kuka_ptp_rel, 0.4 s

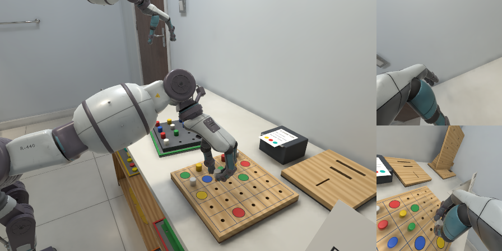R joints 18 36 15 91 0 -90 63, 560 -716 92, 0 1 -100, 19 -98 -1, 10, tips 21 43 153, 34 73 154, 9 73 154. L joints 102 22 -95 77 59 -65 63, 879 -3 341, 0 0 -100, -100 0 0, 119, tips 22 14 152, 30 -130 154, 6 -130 154. Torso joints 548. Camera 174 -1078 512, 55 69 -47, 77 -64 -3

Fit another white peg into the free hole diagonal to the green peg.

R: PTP_REL {A1 -0.27, A2 -0.14, A3 0.03, A4 0.16, A5 -0.26, A6 0.42, A7 0.25}
R: GRIP(0.0)
R: SET_thumb({thumb_x 0.6, thumb_y -1.1, thumb_z 1.0})
